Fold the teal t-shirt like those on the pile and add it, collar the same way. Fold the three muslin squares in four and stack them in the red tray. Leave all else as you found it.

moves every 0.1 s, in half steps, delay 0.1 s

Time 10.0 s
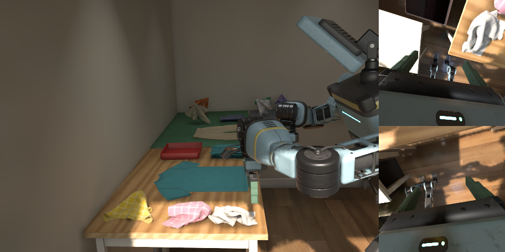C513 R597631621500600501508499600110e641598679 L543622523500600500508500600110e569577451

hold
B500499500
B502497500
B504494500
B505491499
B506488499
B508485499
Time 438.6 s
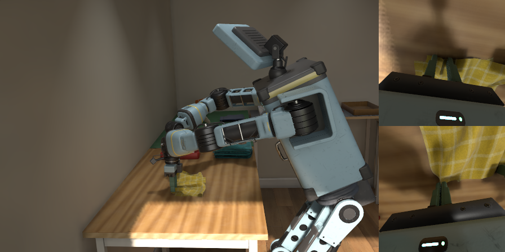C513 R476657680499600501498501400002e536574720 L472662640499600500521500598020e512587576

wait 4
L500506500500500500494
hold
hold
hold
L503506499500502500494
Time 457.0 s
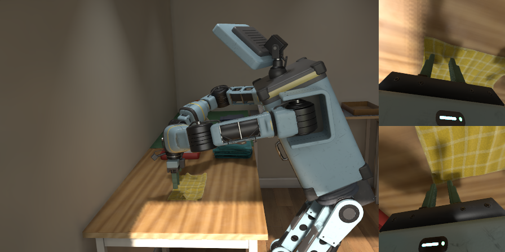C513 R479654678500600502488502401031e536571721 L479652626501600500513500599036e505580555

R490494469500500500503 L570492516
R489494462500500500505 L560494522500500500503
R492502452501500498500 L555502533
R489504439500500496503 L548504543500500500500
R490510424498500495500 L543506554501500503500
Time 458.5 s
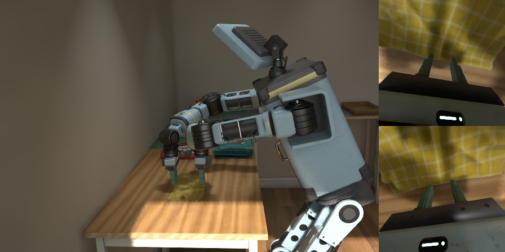C513 R474659649505600501488502401042e524577698 L505657646499600500512500599042e509584570

hold
R500506500 L500506500
R500512500 L500514500
R500516500 L501520498
R500518500 L500520500
R500516500 L500518500
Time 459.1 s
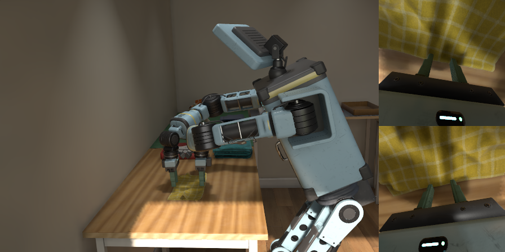C513 R474662649505600501488502401042e524579697 L505660646499600500513500599042e510586571

R500514500 L500514500
hold
hold
hold
R502504501501500498496 L500502500500500500496
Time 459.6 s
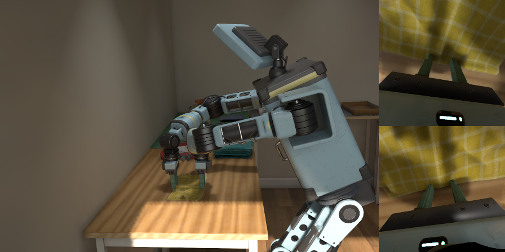C513 R474664649505600501488502401042e524579697 L505662646498600500512500599042e510587571

hold
R500504500500500500500
hold
hold
R502504501500500500496 L500502500500500500496
hold
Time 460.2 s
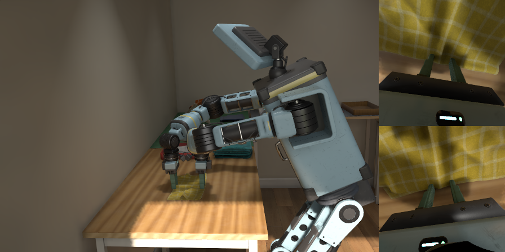C513 R474664649505600501488502401034e524580697 L505662646498600500512500599034e510587571

hold
R499504502501500498496 L500502500500500500496
hold
hold
hold
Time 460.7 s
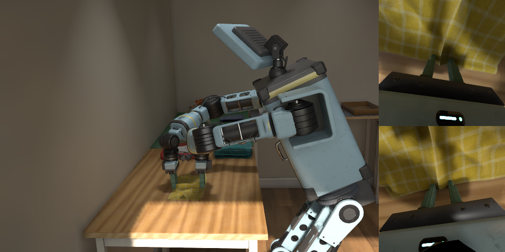C513 R474664649506600501488502401030e524580697 L505662646498600501512500599030e510587571

R502504501502500501496 L500502500500500500496
hold
R499504502500500500500
hold
hold
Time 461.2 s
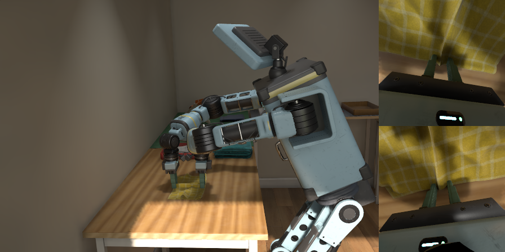C513 R474664649505600501488502401026e524580697 L505662646498600501512500599026e510587571

hold
hold
hold
hold
hold
hold
hold
hold
hold
hold
hold
hold
hold
hold
hold
hold
hold
hold
hold
hold
hold
hold
hold
hold
hold
hold
hold
hold
hold
hold
hold
hold
hold
hold
hold
hold
hold
hold
hold
hold
hold
hold
hold
hold
hold
R502504501500500500496 L498502499500500500496
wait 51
R499504502500500500494 L500502500500500500494
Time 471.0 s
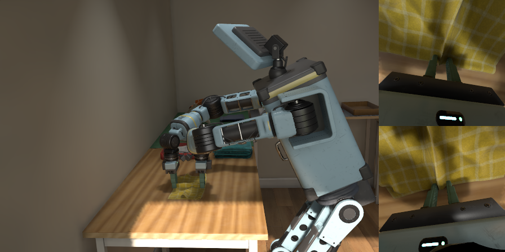C513 R474664649505600501488502401022e524580697 L505662646498600501512499599023e510587571

hold
hold
hold
R500504500501500498495 L498502499498500499495
hold
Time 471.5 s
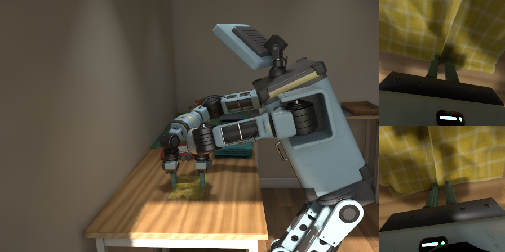C513 R474664649505600501488502401012e524580697 L505662646498600501512499599013e510587571

L500502500500500500500
hold
R500504500500500500496 L498502499500500500496
hold
hold
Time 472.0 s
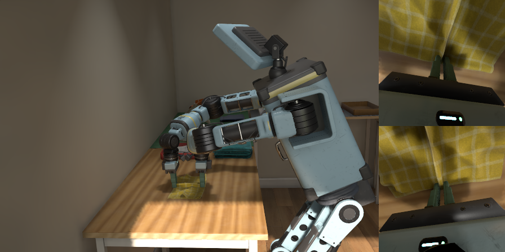C513 R474664649506600501488502401010e524580697 L505662646498600501513500599009e510587571

hold
R502504501500500500495
hold
R499502502
hold
hold
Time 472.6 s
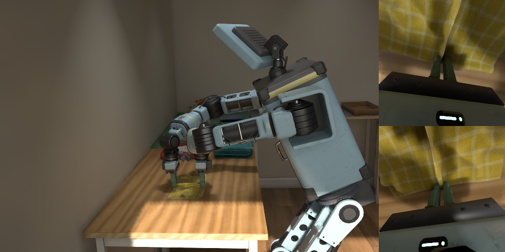C513 R474664649506600501488502401009e524580697 L505662646498600501513500599009e510587571

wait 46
L500502500
R500502500
hold
hold
R500500500 L500500500
hold
hold
L498500499500500500495
hold
R500498500 L499500502
hold
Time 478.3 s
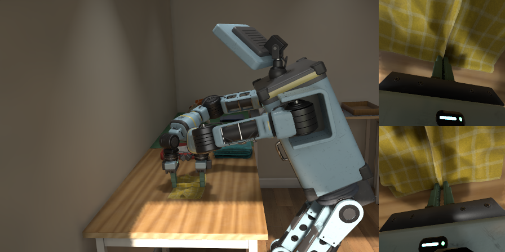C513 R474664649506600501488502401009e524580697 L505662645498600500513500599003e510587571

R500500500
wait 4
L500498500
R500498500
R500496500 L500496500
hold
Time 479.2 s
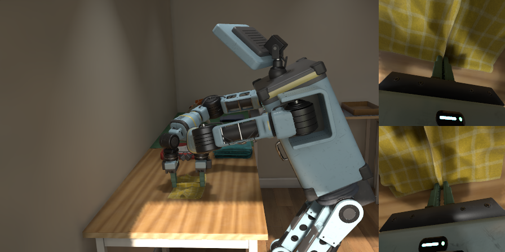C513 R474663649506600501488502401009e524579697 L505662646498600500513500599003e510586571

R500498500 L501498498
R500496500 L501498498
R500496500 L500496500
R500496500 L500494500
R500494500 L500494500
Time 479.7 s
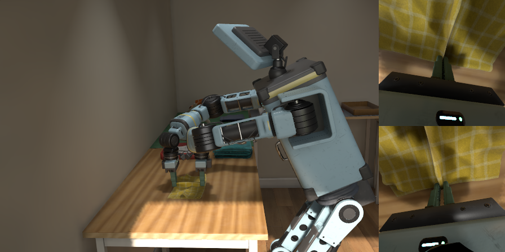C513 R474662649506600501488502401009e524579697 L505660646498600500513500599003e510586570

R500492500 L498494499
R502492501 L500494500
R500492500 L500492500
R500494500 L500492500
R500496500
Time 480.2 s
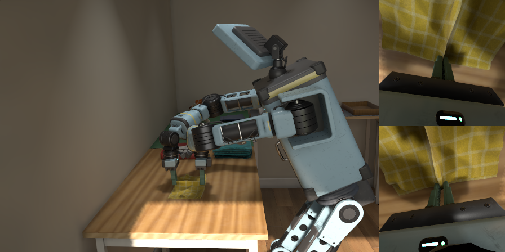C513 R474660649506600501488502401009e524578698 L505658646498600500513500599003e510585570

L500498500
hold
hold
hold
R500500500500500500505
R500502500500500500510
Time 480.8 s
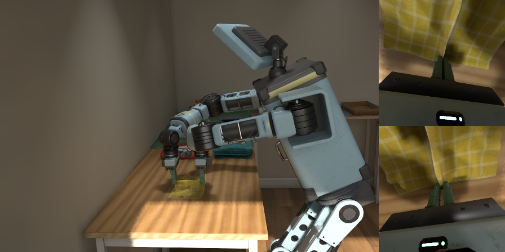C513 R474660649506600501488502401010e524578698 L505658646498600500513500599003e510585570

R500504500500500500503
R501506498500500500503
R503506499
R504506500
R511504501501500503500
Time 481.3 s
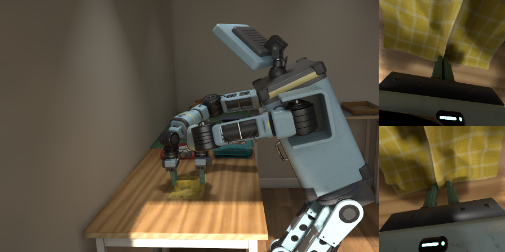C513 R475661649506600501488502401023e524578698 L505658646498600500513500599003e510585570

R516504499500500504500
R516502499499500506500e501490512
R514504498500500504500
R508506497501500503500
R503512499
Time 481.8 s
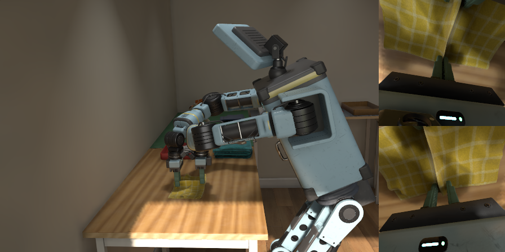C513 R478662648502600502488502401023e525577701 L505658646498600500513500599003e510585570

R500510500
R502506501
R500502500
hold
R500502500
hold
R500502500500500500493
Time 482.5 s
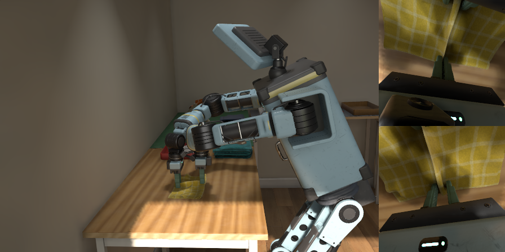C513 R478663648501600502488502401022e525578700 L505658646498600500513500599003e510585570

hold
hold
hold
R500502500502500501493
hold
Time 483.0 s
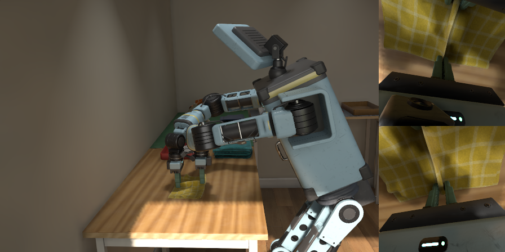C513 R478663648501600502488502401011e525578700 L505658646498600500513500599003e510585570

hold
R500502500500500500495
R500502500500500500495
R500502500500500500495
R500502500500500500495
R500500500500500500495
hold
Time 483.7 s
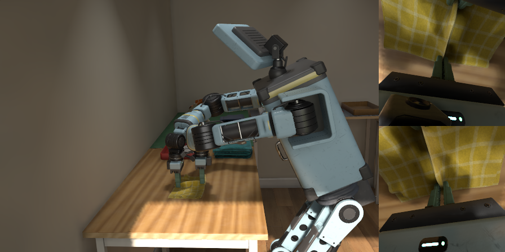C513 R478663648501600502487502401009e525578700 L505658646498600500513500599003e510585570

hold
hold
R500498500
hold
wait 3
R500500500498500499504
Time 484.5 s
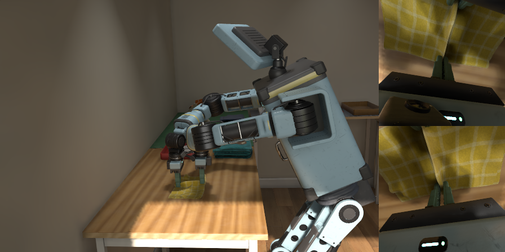C513 R478663648501600502487502401009e525577700 L505658646498600500513500599003e510585570

hold
R500500500500500500510
R500498500
R501498498500498500497
R501498494
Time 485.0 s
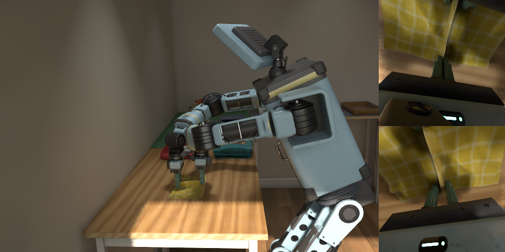C513 R478663648501600502488502401017e525577701 L505658646498600500513500599003e510585570

R502498492500500500506
R502500492
R502504496
R501508498
R500508500
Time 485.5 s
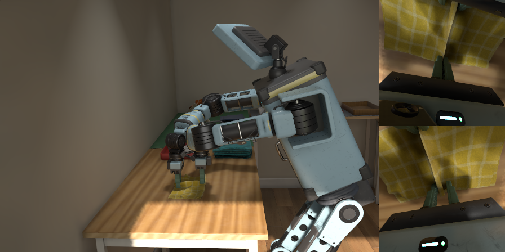C513 R479663647501600502488502401023e525578700 L505658646498600500513500599003e510585570

hold
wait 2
R499504502500500500496
R500504504500500500492
hold
R502504505501500498496
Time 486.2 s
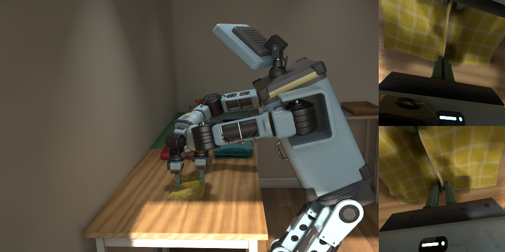C513 R479664647501600502488502401015e525578700 L505658646498600500513500599003e510585570

R501504507
R501504507500500500497
R501504507
R501504507500500500495
hold
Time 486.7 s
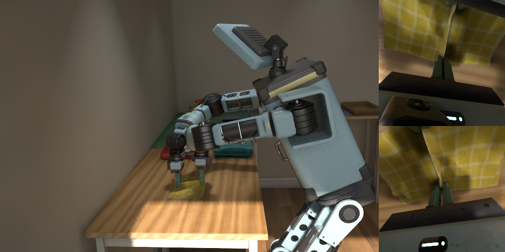C513 R479664648501600502488502401003e525578701 L505658646498600500513500599003e510585570

R500504504
R500502504
hold
hold
R501500503
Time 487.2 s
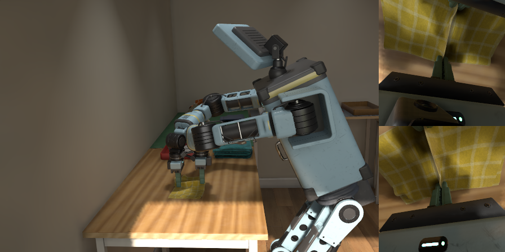C513 R479664649501600501488502401003e526578701 L505658646498600500513500599003e510585570

hold
R499498502
hold
hold
R500500500
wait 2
R500496500500502500500
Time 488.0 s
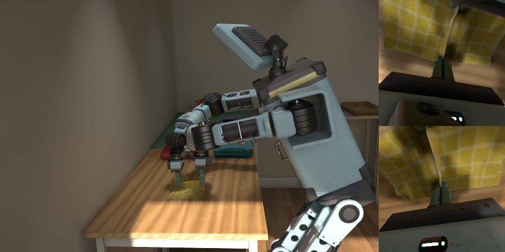C513 R479663649501600502488502401003e526578702 L505658646498600500513500599003e510585570

R500488500498502499500 L500498500499502502500
R500478500496504500500 L500492500501504503500
R502468501494506499500 L500486500500506504500e495482497
R502460501 L498476499
R502454501499500497500e499470506 L500466500501502503500
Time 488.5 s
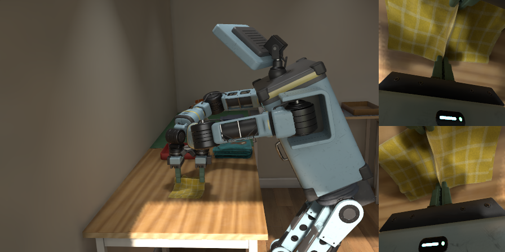C513 R479657649502600498484499401003e527575705 L505655646496600500516500599003e509582570

R500444500500500496500 L500450500
R501440498 L500438500
R502438501499500497500 L499432502
R502438501499500497500 L500434500499500502500
R501440503499504497500 L498438499499502502500e496460494
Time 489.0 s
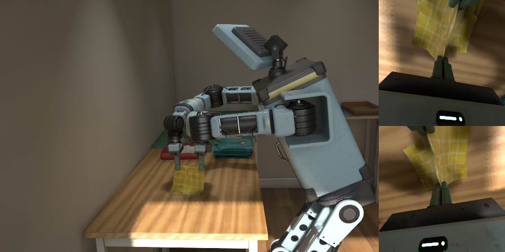C513 R479640650504600498484498401003e527566707 L505639646494600501516500599003e507573568

R498442504501508498500 L496440498501506503500e497460496
R497446505501508498500 L496446498501508503500e498468495
R500454504499506497500 L496454498499508502500e499474497
R499466506499504497500 L496466500
R500476504501504498500 L497476501500504500500
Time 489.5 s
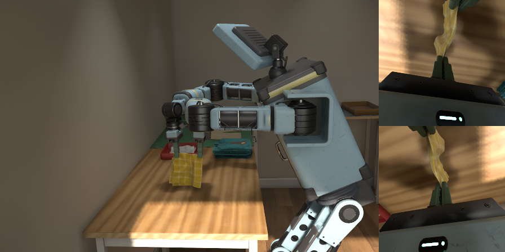C513 R479627651506600497479499402003e528560708 L504625645493600502522500598003e506565567

R499488502 L498488499
hold
L500500500
hold
hold
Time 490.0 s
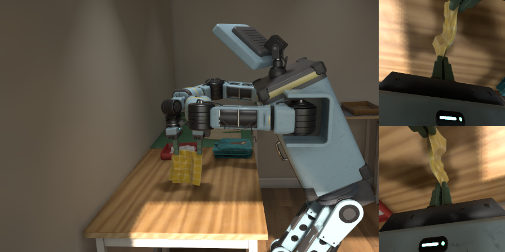C513 R479625651506600498478499403003e528559708 L504623645493600502523500597003e506564567

hold
hold
hold
hold
hold
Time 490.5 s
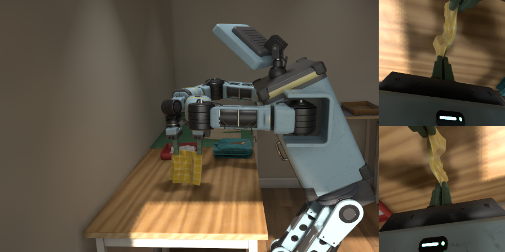C513 R479625651506600498478499403003e528559708 L504623645493600502523500597003e506564567

hold
hold
hold
hold
hold
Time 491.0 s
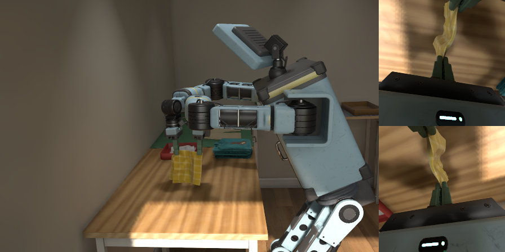C513 R479625651506600498478499403003e528559708 L504624645493600502523500597003e506564567

hold
hold
hold
hold
hold
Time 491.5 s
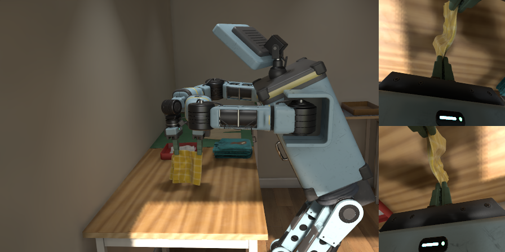C513 R479625651506600498478499403003e528559708 L504624645493600502523500597003e506564567

hold
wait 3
R497496501498508499500 L496496494500508500500
R495490502497516501500 L491492487499516502500
R494486504497524501500e506486507 L485486480499524502500
R493482506497530501500 L481484475497530501500
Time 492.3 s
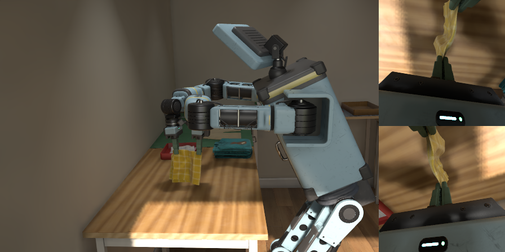C513 R478624651505600496470498405003e529558709 L503622643492600502531500595003e506563564

R491482505496534500500 L477482474497532501500
R489482504496534500500 L476482475497532501500
R489484504496534500500 L475484477497534501500
R491484505496532500500 L475486477496534503500
R491486505497532501500 L475486479496534503500e499486479
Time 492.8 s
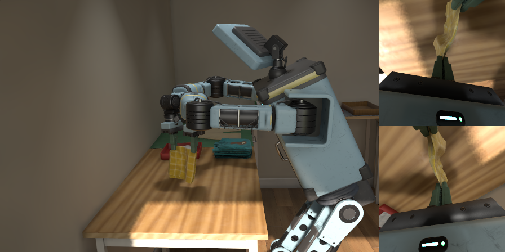C513 R476619653503600491442495419003e530556711 L496618637492600502558503581003e504561557

R491486505497534501500 L471486482499534502500e499486479
R489488504496534500500 L471488486499534502500
R489490504496534500500 L470490488496534503500
R489490504496534503500 L469490492497534505500
R489490504497532505500e507486508 L469492492497532505500
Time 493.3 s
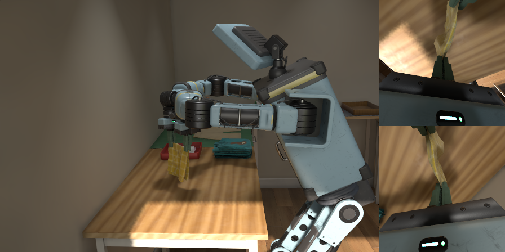C513 R473616654499599488419492442003e531555713 L488614633490599503581506558003e504559554

R489490504497532505500 L466492493498532508500
R489490504497534507500 L464492492498534508500
R488492506497534507500 L463492494498534508500
R487492505498532508500 L462492495498532508500
R488494503499532506500 L460494496498532508500
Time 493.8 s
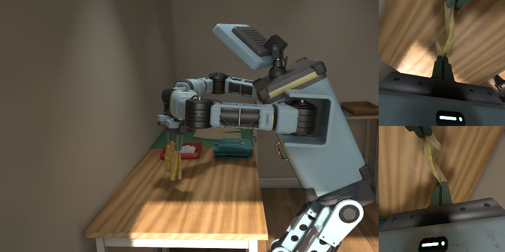C513 R470614655488599488406485470003e533552715 L479612631484599505594513530003e504559552

R488494503497534505500 L458496495498532508500
R488496503497534507500e504488502 L457496497498534508500
R488496506498532508500 L456496499498534508500
R489496504499530506500 L459496503499530506500
R489496504497526505500 L463498502499526506500e501498503
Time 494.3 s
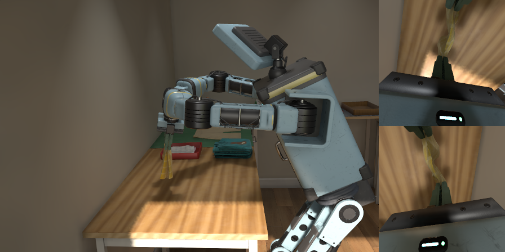C513 R467612656478597491402478500003e534550715 L467611630480598509598520500003e504559552

R492498503498520504500 L471498501499520506500e500494504
R495500502499514502500 L480498499500514504500
R498500499499506502500 L491500500
L496500500500502500500
L500500500
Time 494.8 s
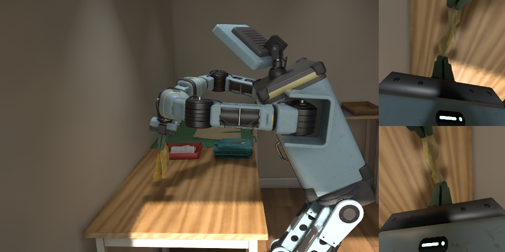C513 R465612656474596493404475514003e534550715 L461611630478597512596524487003e504559553

hold
hold
hold
hold
hold
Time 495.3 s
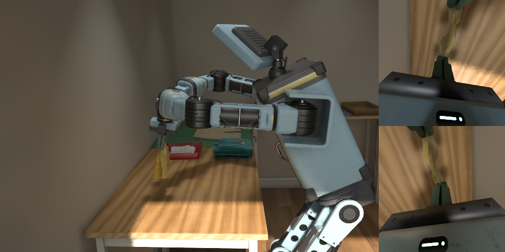C513 R465612657474596493404475513003e534550715 L461611630478597512596523487003e504559552

B500498500
B500496500
B500493500
R499500502 B500490500
B500487500
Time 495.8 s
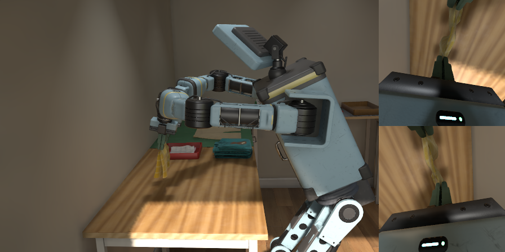C513 R465612659474596493404475513003e534550717 L462611632478597512596523487003e504559555

B500484500
B500481500
B500479500
B500477500
B500474500
